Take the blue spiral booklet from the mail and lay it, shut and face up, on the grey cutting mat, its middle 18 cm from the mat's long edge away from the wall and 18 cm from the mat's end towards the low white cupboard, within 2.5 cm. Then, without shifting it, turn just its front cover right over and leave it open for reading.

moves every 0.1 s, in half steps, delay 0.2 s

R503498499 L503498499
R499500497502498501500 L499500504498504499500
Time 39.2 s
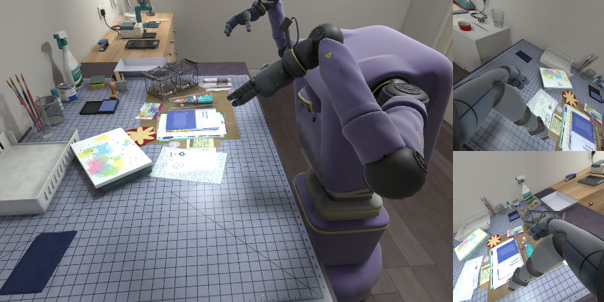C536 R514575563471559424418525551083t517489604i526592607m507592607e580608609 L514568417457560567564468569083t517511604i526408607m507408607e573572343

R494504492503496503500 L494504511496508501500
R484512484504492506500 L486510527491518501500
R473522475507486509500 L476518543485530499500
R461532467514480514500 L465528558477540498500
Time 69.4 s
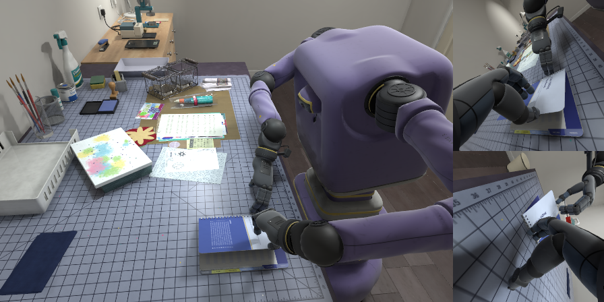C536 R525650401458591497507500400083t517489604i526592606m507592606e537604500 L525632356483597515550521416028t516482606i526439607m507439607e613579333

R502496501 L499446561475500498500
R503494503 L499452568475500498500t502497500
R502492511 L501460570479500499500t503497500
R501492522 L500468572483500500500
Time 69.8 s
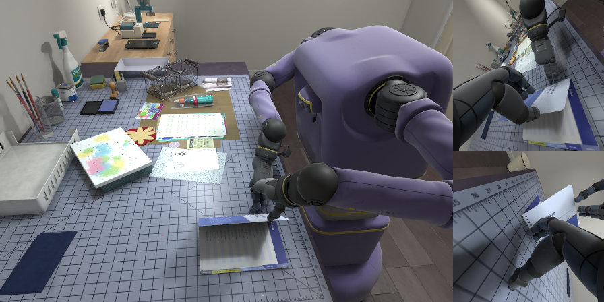C536 R525650402458591497507500400083t517489604i526592606m507592606e537604500 L525620367483599495550504413027t516481606i526439607m507439607e613578333

R500492530i500501500 L499474574484500498500
R499492532i500500501 L499480574485500499500
R497494533i500499500 L498488571492500499500t501500500
R497496533 L499494570496500501500e443498512
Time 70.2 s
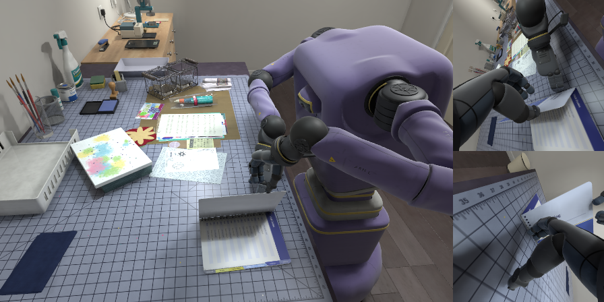C536 R525649405458591497507500400083t517489604i526592606m507592606e535604504 L524613381484597481550491414025t518479606i526439607m507439607e603578334

R496498535 L501502570496500499500
R494498534 L501508568
R493498531 L501512562t503501500
R493496531 L502506547
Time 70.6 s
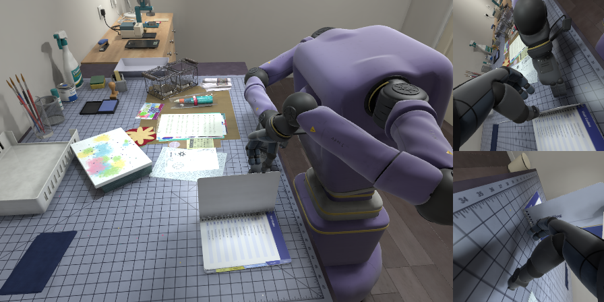C536 R524648412458591497507500400083t517489604i526592607m507592607e532605511 L523611396484596475550486414025t516479606i526439607m507439607e591578336

R491496533 L502486524
R489496538 L503466503504500501500t502502500
R487496544 L503460484508500501500t499501500
R485496550 L502464469511500500500t498501500
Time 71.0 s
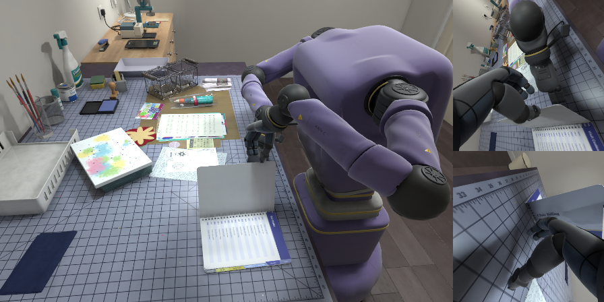C536 R522648419458591497507500400083t517489604i526592607m507592607e529605517 L523611406485596475550486414025t518480606i526439607m507439607e582579339

R483496555e488492551 L502470452515500501500
R484498556 L503474437519500500500
R488498551 L506482424523500502500
R494498547 L505490415523500502500
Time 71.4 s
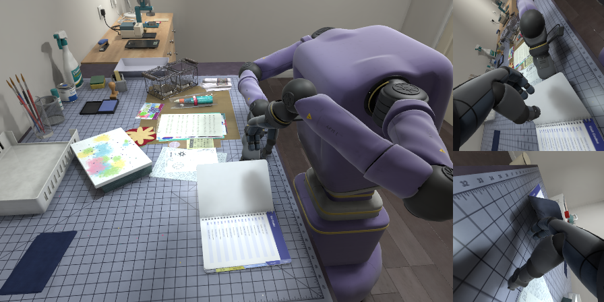C536 R518648429458591497507500400083t517489604i526592607m507592607e527605528 L523604400484597483550493413026t517481606i526439607m507439607e590577336

R496496541 L505494415523498502500
R498498535 L505496425521500501500
R501498528 L505498444515500501500
R502498520 L502500465508500501500
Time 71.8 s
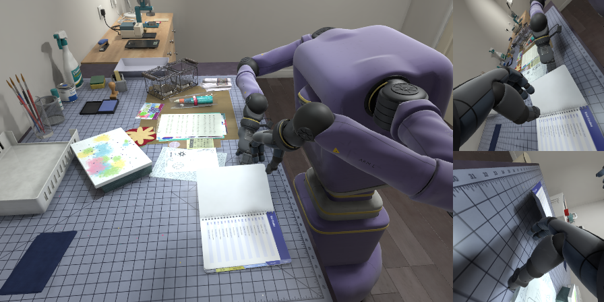C536 R516648439458591497507500400083t517489604i526592607m507592607e526604538 L524602382483599500550508414026t517481606i526439607m507439607e606577334

L501500485
L503498499
hold
hold
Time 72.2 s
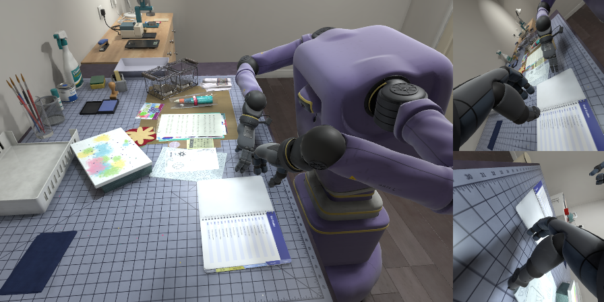C536 R516648443458591497507500400083t517489604i526592607m507592607e526604542 L524602373482598508550515415026t517481606i526439607m507439607e611577333

R502488507 L501496496t500510500i500491500m500491500
R501474515 L502496488t500513500i500487500m500487500
R501454526 L504496476
R503438535 L504498465
R501428539e492454535 L504498459
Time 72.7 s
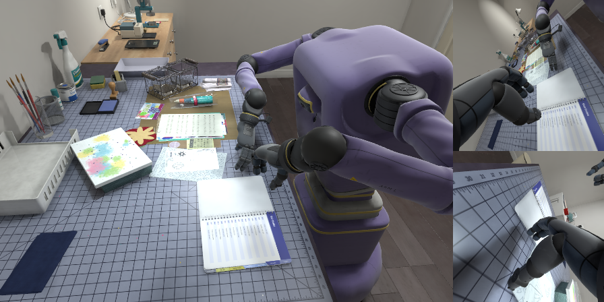C536 R516646444458591497507500400083t517489604i526592607m507592607e526603543 L525602372483598507550515415040t517487606i526432607m507432607e611577333

R501432539e492452533 L503498461
R500448530 L504496472
R502466520 L503496484
L502496494500500500500
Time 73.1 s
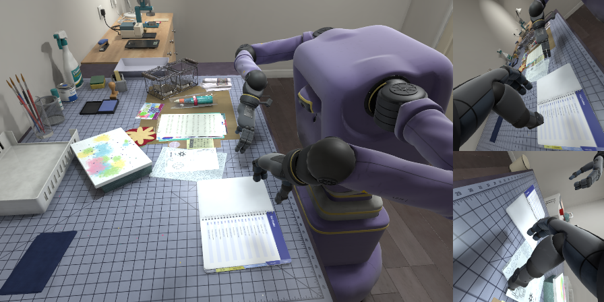C536 R515632452458591497507500400083t517489604i526592607m507592607e524594550 L525602363482598507550515415052t517494606i526426607m507426607e613577333

hold
R502498501
hold
hold
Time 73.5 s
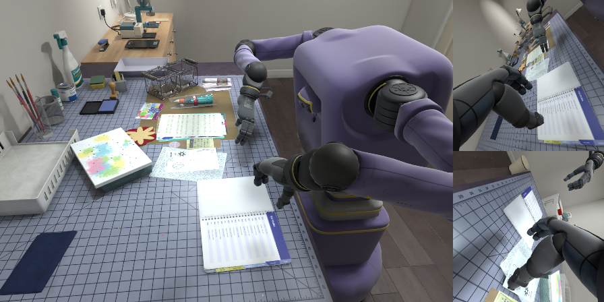C536 R515628454458591497507500400083t517489604i526592607m507592607e524592552 L525602361483598508550515415052t517494606i526426607m507426607e613577334

hold
hold
hold
hold
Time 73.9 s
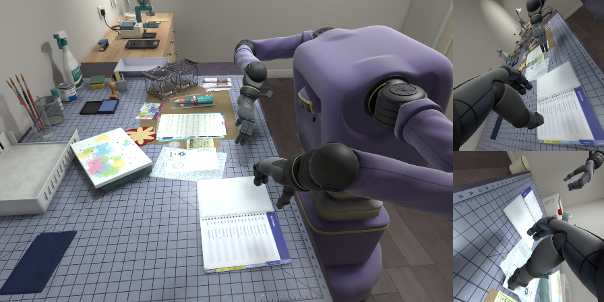C536 R515628454458591497507500400083t517489604i526592607m507592607e524592552 L525602361483598507550515415052t517494606i526426607m507426607e613577333

hold
hold
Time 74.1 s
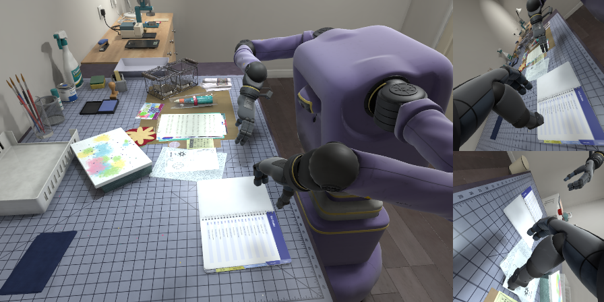C536 R515628454458591497507500400083t517489604i526592607m507592607e524592552 L525602361483598507550515415052t517494606i526426607m507426607e613577333

hold
L502498501
hold
hold
L501496503
done
